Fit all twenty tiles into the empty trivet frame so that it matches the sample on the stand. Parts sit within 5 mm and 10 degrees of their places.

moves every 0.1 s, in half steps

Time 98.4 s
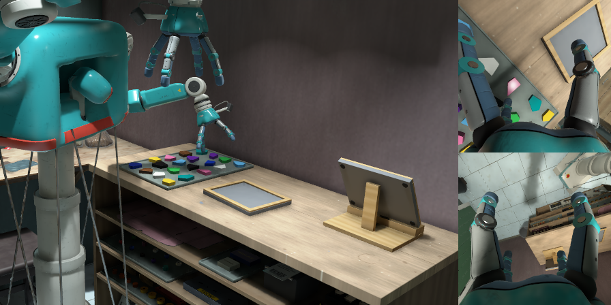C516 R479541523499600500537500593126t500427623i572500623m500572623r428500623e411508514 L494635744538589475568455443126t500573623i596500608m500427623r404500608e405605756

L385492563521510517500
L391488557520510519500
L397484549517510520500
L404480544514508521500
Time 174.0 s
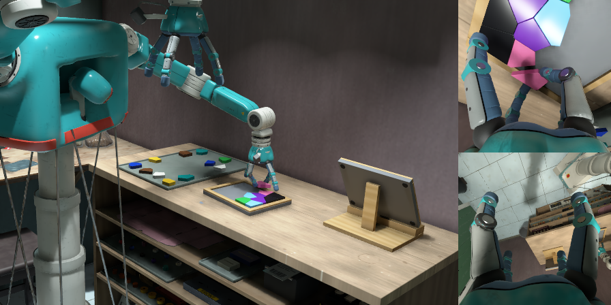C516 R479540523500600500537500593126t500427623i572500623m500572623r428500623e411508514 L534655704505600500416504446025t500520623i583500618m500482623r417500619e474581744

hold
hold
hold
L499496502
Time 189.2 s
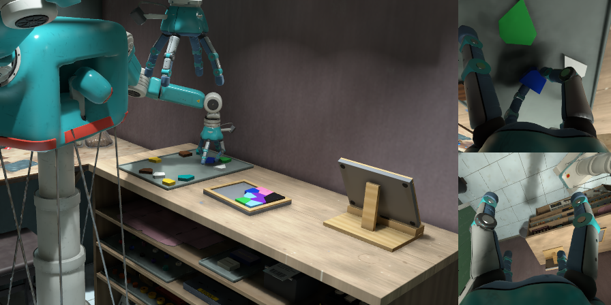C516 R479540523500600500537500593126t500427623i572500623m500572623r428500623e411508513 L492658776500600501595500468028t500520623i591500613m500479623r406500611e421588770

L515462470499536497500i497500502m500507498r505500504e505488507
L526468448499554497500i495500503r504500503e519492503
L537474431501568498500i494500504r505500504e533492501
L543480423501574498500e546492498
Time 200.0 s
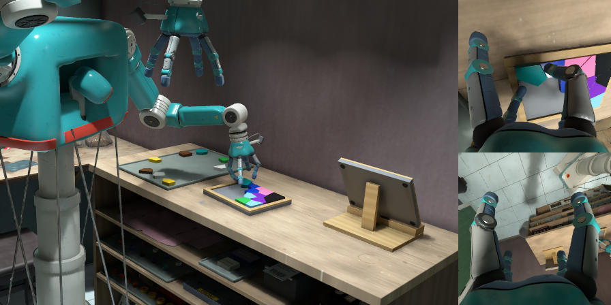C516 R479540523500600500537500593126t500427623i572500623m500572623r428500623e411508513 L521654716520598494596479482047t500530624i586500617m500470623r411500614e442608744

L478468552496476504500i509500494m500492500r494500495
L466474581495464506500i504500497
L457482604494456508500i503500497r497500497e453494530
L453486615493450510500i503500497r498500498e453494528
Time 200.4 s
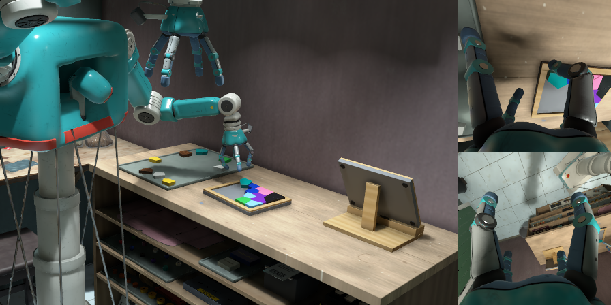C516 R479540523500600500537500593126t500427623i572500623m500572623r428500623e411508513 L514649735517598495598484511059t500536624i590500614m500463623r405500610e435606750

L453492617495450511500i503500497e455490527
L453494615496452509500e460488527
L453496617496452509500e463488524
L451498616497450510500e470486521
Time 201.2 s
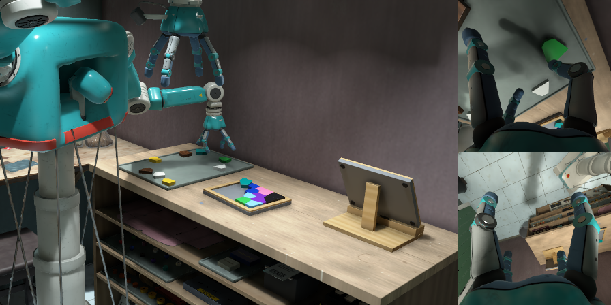C516 R479541523500600500537500593126t500427623i572500623m500572623r428500623e411508513 L494650785506600498567498575060t500536624i590500614m500463623r404500609e423600760

L454508614501450507500
L453512613501452507500
L455514607501454507500
L465520583502462505500
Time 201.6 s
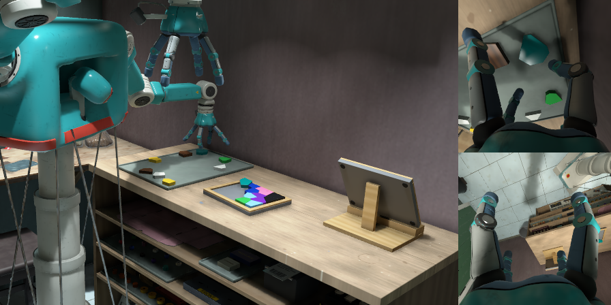C516 R479540523500600500537500593126t500427623i572500623m500572623r428500623e411508513 L485653808502600499536500593060t500536624i590500614m500463623r404500609e425595764

L477522555503472504500
L487514530503486504500
L496502512502496501500
hold
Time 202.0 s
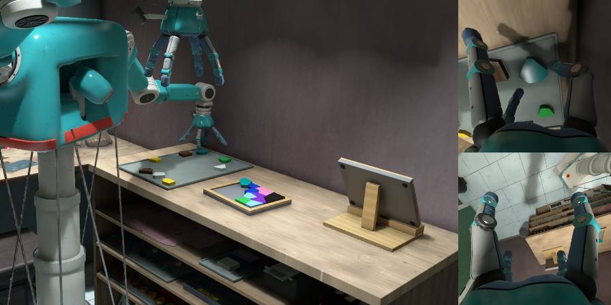C516 R479540523500600500537500593126t500427623i572500623m500572623r428500623e411508513 L483656814500600500527500596060t500536624i590500614m500463623r404500609e429592766

hold
L496508498t500495500i507500494m500505500
L493520496500498500500t500494500
L495526497t500494500i506500495m500506500e508514488
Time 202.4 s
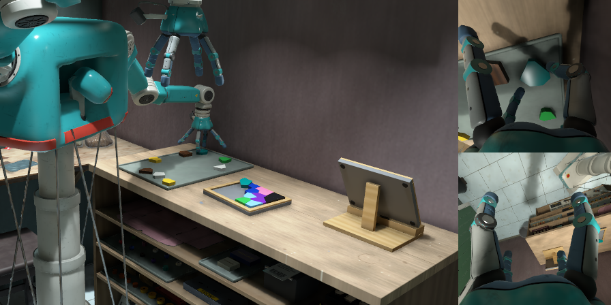C516 R479540523500600500537500593126t500427623i572500623m500572623r428500623e411508513 L482659813500600500526500596052t500532624i593500611m500467623r404500609e428593765

L498524499t500494500m500506500
L501514498t500494500m500506500
Lt500494500m500506500
Lt500499499m500502499
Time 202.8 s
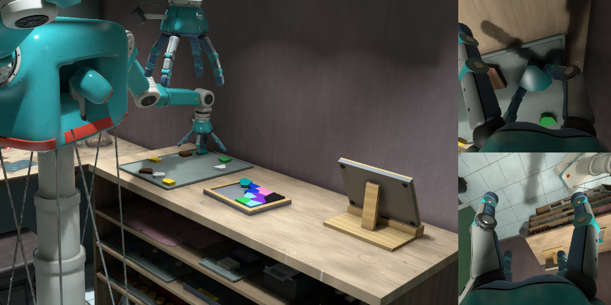C516 R479540523500600500537500593126t500427623i572500623m500572623r428500623e411508513 L482661813500600500527500596042t500527624i596500609m500471624r404500609e430594764

L497496501t500496498i499500500m500507498r501500501
L497484501t500495498i497500503m500508497r504500504
L501468498500504500500t500494498i495500504r505500504
L504464487500520500500i495500504r505500504
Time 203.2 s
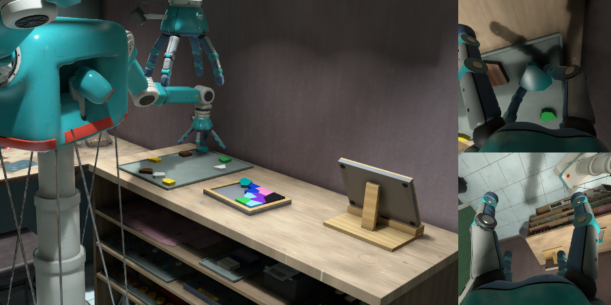C516 R479540523500600500537500593126t500427623i572500623m500572623r428500623e411508513 L482657813500600500529500596041t500527623i593500612m500472623r408500612e428594764

L509468473501538498500i495500504r505500504
L514474454502556496500i495500504r505500504
L521478437502568496500i495500504r505500503
L524482429503574499500i497500502r502500502e476510495
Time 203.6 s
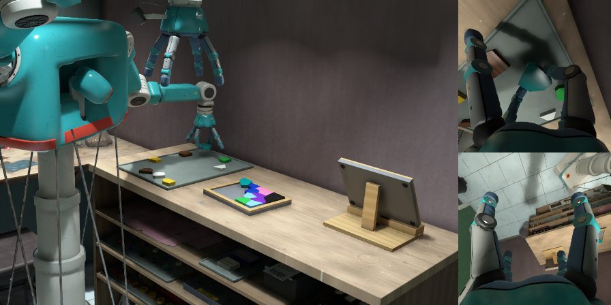C516 R479540523500600500537500593126t500427623i572500623m500572623r428500623e411508514 L486653802502600501567497574041t500527623i587500616m500472623r414500616e422595765

L525484428504576497500e482508496
L525486428504576497500i501500499r502500501e485504499
L525488428504574497500i499500500r501500500e490498502
L525490428504574497500e496496503
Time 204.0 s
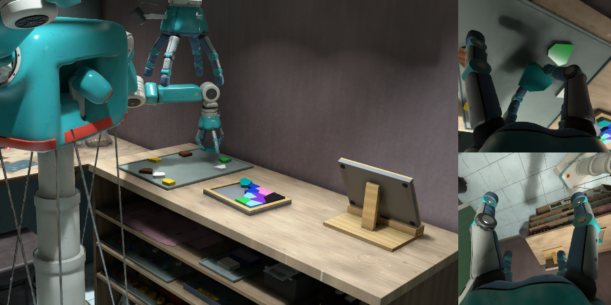C516 R479540523500600500537500593126t500427623i572500623m500572623r428500623e411508514 L491650786505600503596494527041t500527623i586500616m500472623r415500617e419596764

L525490428504574497500i497500502r502500501e500494504
L525492428505576498500e504494504
L525494428505576498500e511494505
L525494428505574498500e515492505
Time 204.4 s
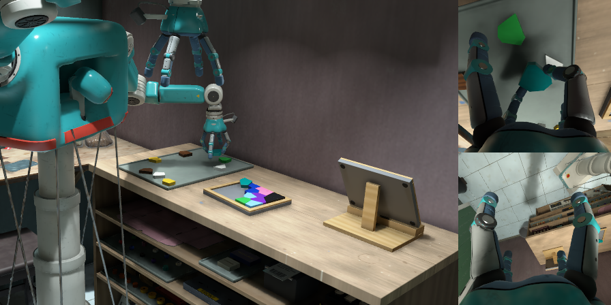C516 R479541523500600500537500593126t500427623i572500623m500572623r428500623e411508513 L497649770508600503595494471041t500527623i584500618m500472623r417500618e419594765

L525494428505574498500e520490505
L526494426507574499500e525490504
L525494428507574499500e530490504
L525496428507574499500e532490503
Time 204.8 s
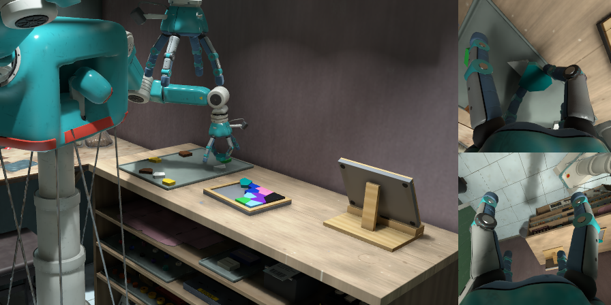C516 R479540523500600500537500593126t500427623i572500623m500572623r428500623e411508513 L502649754510599504565496424041t500527623i584500618m500472623r417500618e424592766

L525496428510574498500e536492500
L526496426510574498500e542492496
L523498427509574500500e543492495
L523498427509574500500e545494491
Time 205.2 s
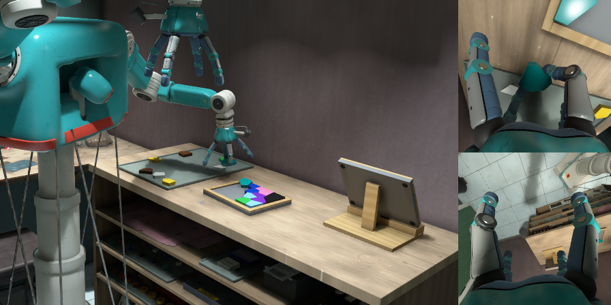C516 R479540523500600500537500593126t500427623i572500623m500572623r428500623e411508514 L508649739513599505515503401041t500527623i584500618m500472623r417500618e433590766

L525498428509574500500e549496487
L526498426512574499500e551496483
L523500427512574499500e553498479
L523502427513574500500e553500475
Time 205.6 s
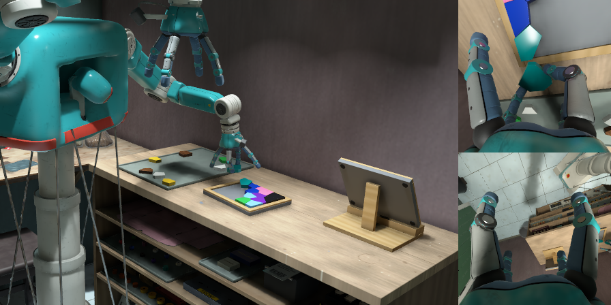C516 R479541523500600500537500593126t500427623i572500623m500572623r428500623e411508513 L513649723516599506460512409041t500527623i584500618m500472623r417500618e444589762

L525504428513574500500e555502471
L525506428513574502500e553504466
L522508430513572502500
L517512444511558501500
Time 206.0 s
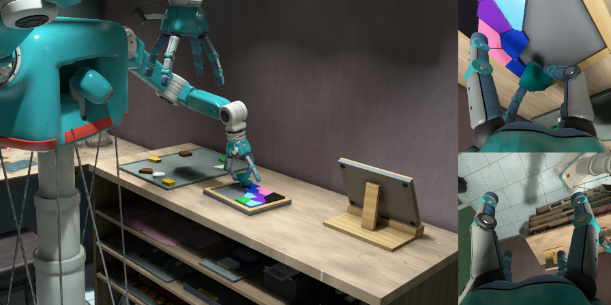C516 R479540523500600500537500593126t500427623i572500623m500572623r428500623e411508513 L519651708518598507420519443041t500527623i584500618m500472623r417500618e456590755

L510514462507542499500
L504508482504524500500
hold
hold
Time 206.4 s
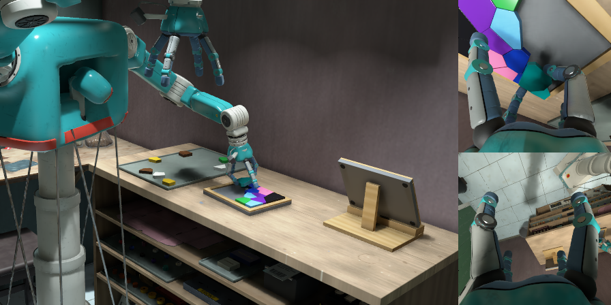C516 R479540523500600500537500593126t500427623i572500623m500572623r428500623e411508513 L520653705519598507412520456041t500527623i584500618m500472623r417500618e460590752

hold
L496500500500498500500
L494506499500496500500
L494506499
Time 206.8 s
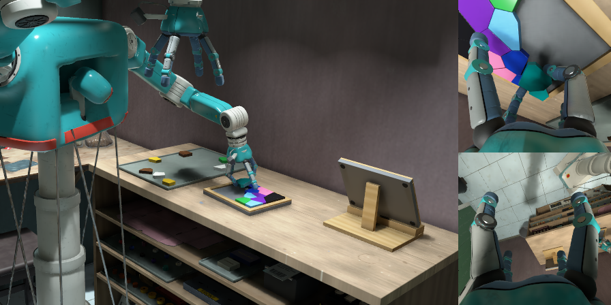C516 R479540523500600500537500593126t500427623i572500623m500572623r428500623e411508513 L519654704519598507413520455041t500527623i584500618m500472623r417500618e459591752

L497506501
L497514501
L497522501
L502514501
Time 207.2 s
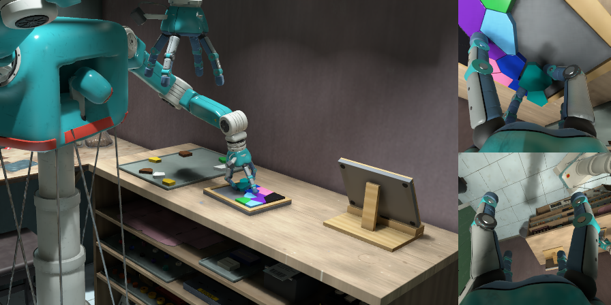C516 R479540523500600500537500593126t500427623i572500623m500572623r428500623e411508513 L519658704518598507413520455041t500527623i584500618m500472623r417500618e459592751

L504502500
hold
hold
hold
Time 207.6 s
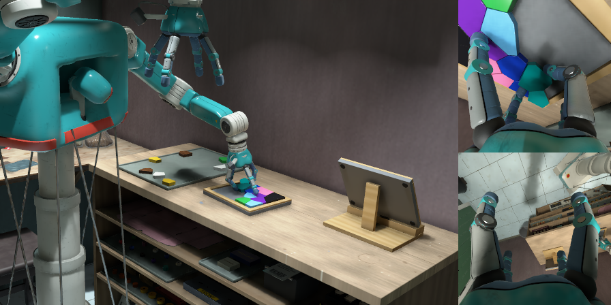C516 R479540523500600500537500593126t500427623i572500623m500572623r428500623e411508513 L520658704519598507413520455041t500527623i584500618m500472623r417500618e459592751

L500496500t500497499m500504499
Lt500501500m500501500
L499494502t500502500m500498500
L497492501t500503500m500497500
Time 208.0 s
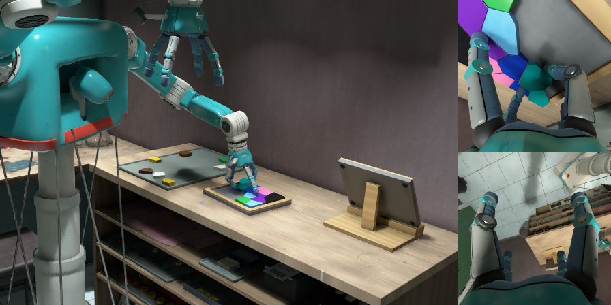C516 R479540523500600500537500593126t500427623i572500623m500572623r428500623e411508513 L520658704519598507413520455044t500529623i584500618m500471623r417500618e459592751

L497482501t500503500m500496500
L498472504t500506500i504500498m500495500r496500498
L497466523497494501500i508500494r492500495e491486518
L491468549496486503500i509500494r490500493e479480532
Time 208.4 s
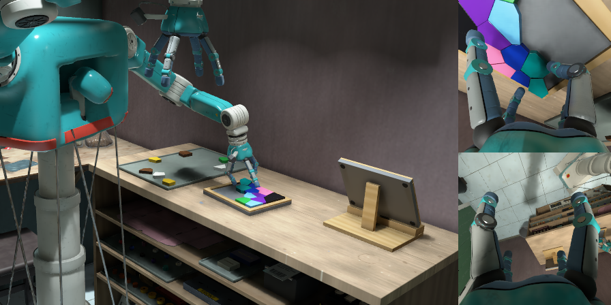C516 R479541523499600500537500593126t500427623i572500623m500572623r428500623e411508513 L519652708518598507415519452055t500534623i588500615m500466623r412500615e459590753

L484474581496478504500i507500494e467470548
L481480605493472505500i506500495r495500495e456462556
L481486614493470505500r496500497e451460554
L480492615493472505500
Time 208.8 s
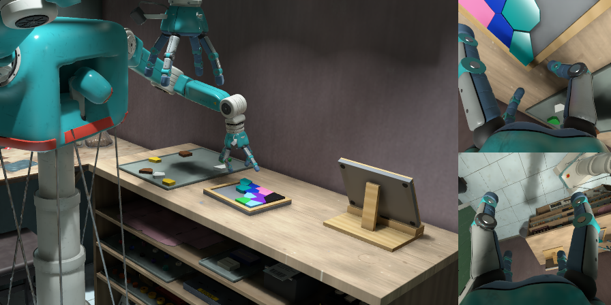C516 R479540523500600500537500593126t500427623i572500623m500572623r428500623e411508514 L516649729513599505425513435056t500535623i595500610m500465623r405500610e450582764

L480496615495472506500i502500499
L480496615495470506500
L481498614496470504500
L480502615496470504500e468482520
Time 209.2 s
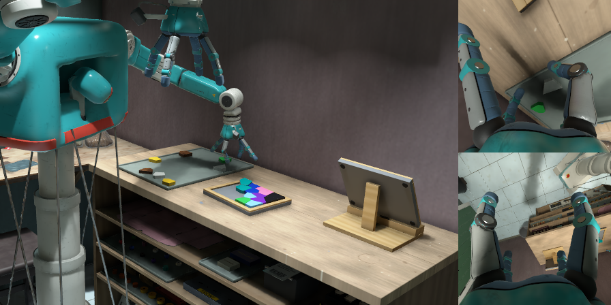C516 R479540523499600500537500593126t500427623i572500623m500572623r428500623e411508514 L511649754508600503441507419056t500535623i595500610m500465623r404500609e441574772

L480506615495472506500i501500499e474492512
L480508615496472507500e483496507
L480512615499470506500
L480516606497472505500
